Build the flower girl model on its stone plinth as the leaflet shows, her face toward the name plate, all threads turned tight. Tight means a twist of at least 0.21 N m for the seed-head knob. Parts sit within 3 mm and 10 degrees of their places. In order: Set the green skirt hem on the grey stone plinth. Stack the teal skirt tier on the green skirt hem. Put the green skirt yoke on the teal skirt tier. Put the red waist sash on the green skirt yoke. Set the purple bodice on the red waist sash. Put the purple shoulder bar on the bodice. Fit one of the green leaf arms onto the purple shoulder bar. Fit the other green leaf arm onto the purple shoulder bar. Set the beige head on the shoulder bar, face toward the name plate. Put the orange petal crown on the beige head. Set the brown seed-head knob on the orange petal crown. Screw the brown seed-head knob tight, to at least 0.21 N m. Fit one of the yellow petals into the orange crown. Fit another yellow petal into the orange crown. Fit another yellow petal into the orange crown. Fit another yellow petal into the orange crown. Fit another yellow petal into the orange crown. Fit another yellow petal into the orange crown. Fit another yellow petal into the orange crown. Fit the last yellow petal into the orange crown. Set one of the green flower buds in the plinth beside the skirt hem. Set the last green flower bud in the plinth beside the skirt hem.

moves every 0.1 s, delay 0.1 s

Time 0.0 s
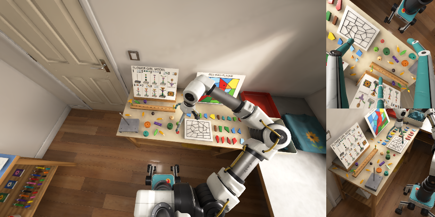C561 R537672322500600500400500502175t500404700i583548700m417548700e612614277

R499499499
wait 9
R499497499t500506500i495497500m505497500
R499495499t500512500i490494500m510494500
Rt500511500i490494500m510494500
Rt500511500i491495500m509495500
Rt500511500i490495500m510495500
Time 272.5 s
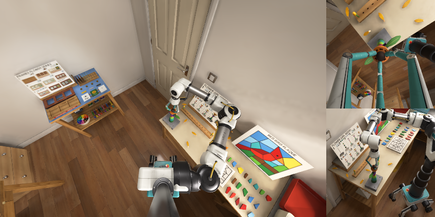C561 R525720366499600500457500410031t500479698i516513698m478510699e602651320

R499498499500481499500
R498498499500475500500t500499500i503501501m501501500
R498498499500482500500
R499499499
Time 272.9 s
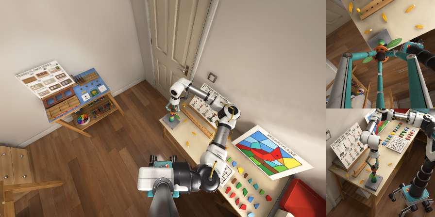C561 R525720366499600500473500404031t500478698i516513698m478510699e602651321

Rt500499500i503499500m500501500
Rt500498501
Ri502499501m500501500
Ri501500501
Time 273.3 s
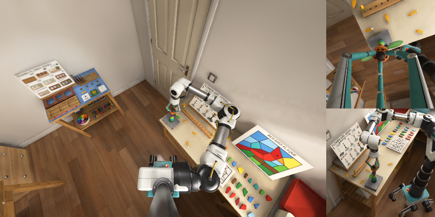C561 R525720366499600500480500402035t500476699i520513699m479511699e602651321

hold
R498499499
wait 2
R498500498t500505500i496497500m504498500
R497501498
Rt500505500i495497500m504498500
Rt500501500i499499500m501500500
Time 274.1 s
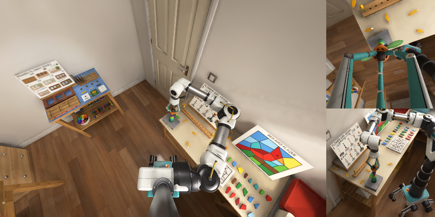C561 R525721366499600500479500402028t500480699i518510700m482510699e602651321

Rt500508497i490494496m509495497
Rt500514495i482490493m517490494
Rt500512496i484491494m515492495
Rt500513496i482489493m516491494
R499498498
hold
R499498498501506500500
R499498499501512500500
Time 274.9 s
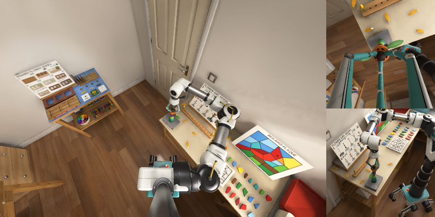C561 R525721366499600500479500402023t500482699i516509699m484509699e601651321

R499498499500517500500
R499498499500519500500
R499498498500519500500t500515495i478490492m517488493
R499498498500518500500t500517494i474490490m519486492
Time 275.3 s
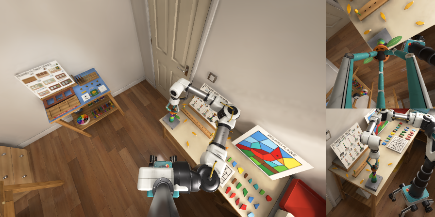C561 R525721366499600500460500408023t500482699i518507699m486510698e602651321

R500498498500513500500t500519494i471489489m520485491
Ri470491488m518485491
Rm517484491
Rt500519493i469493488m517483491
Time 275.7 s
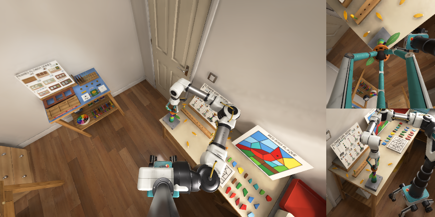C561 R525721366499600500448500415022t500483699i519506699m488510698e602651320

hold
hold
R500498497500506500500
R500498497500510500500i469493489m517483491
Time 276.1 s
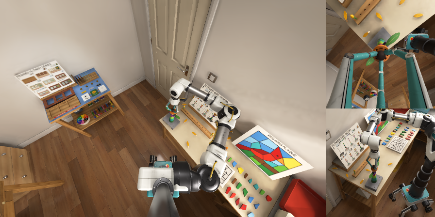C561 R525721366499600500447500415022t500483698i518507699m487509698e602651320

R500498497500509500500
Rt501518494i469494489
hold
hold
